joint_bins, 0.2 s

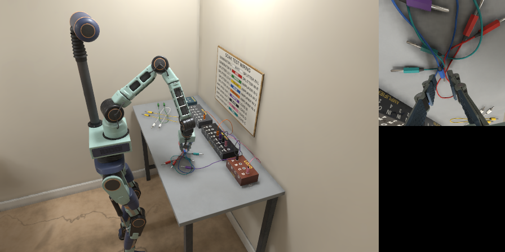R joints -11 50 -40 119 73 57 17, 431 -38 53, 6 41 -91, -99 13 0, 29. Torso joints 441. Base. Camera 41 -1360 1098, 25 80 -54, 95 -30 0

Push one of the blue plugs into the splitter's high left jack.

127 133 135 130 139 119 125 54 128 128 128 128
